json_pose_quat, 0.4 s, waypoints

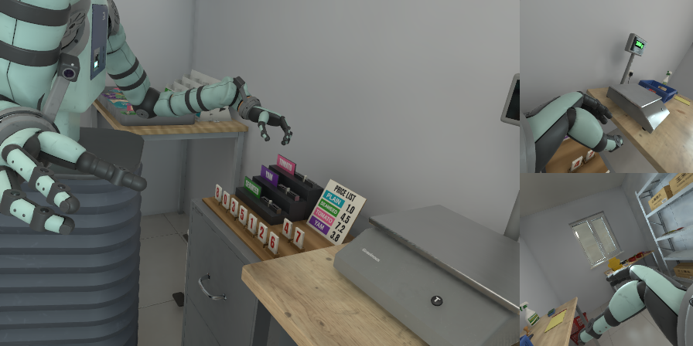R 172 -596 1139, 87 -43 -23, -40 -90 16, 81, tips 13 -10 103, 18 89 104, 3 90 105. L 483 72 1010, -1 -88 -48, -100 0 3, 31, tips 13 -17 105, 18 -61 106, 4 -61 105. Base. Camera 216 -908 1276, 22 92 -34, 97 -19 11
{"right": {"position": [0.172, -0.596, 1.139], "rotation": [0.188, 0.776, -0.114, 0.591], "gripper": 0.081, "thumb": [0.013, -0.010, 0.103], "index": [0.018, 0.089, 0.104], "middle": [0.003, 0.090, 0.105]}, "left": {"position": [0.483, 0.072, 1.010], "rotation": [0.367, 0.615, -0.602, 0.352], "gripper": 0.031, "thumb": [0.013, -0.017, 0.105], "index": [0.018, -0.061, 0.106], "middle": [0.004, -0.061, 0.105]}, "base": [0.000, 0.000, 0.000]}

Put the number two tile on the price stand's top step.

{"left": {"position": [0.478, 0.072, 0.910], "rotation": [0.291, 0.687, -0.588, 0.313], "gripper": 0.018, "thumb": [0.013, -0.028, 0.103], "index": [0.018, -0.051, 0.104], "middle": [0.004, -0.054, 0.104]}}
